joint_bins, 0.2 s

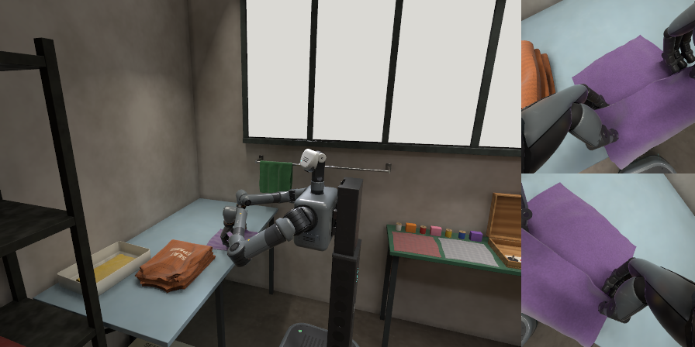R joints 49 50 -49 98 60 -91 43, 576 -189 847, -47 -11 -88, 88 7 -48, 18, tips 17 30 123, 25 64 124, 6 64 124, -14 63 121. L joints 48 35 -52 105 54 -87 79, 534 0 850, -42 -28 -86, -88 -8 46, 22, tips 17 -28 124, 25 -66 125, 6 -66 125, -14 -66 121. Torso joints 599. Base. Camera -263 1351 1680, 40 -88 -26, -91 -42 -1

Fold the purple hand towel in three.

129 128 130 126 129 130 126 66 128 127 128 128 130 128 128 129 128 128 130 128 133 126 127 124 128 125 126 77 128 129 128 128 127 128 128 127 128 128 127 128 128 128 128 128
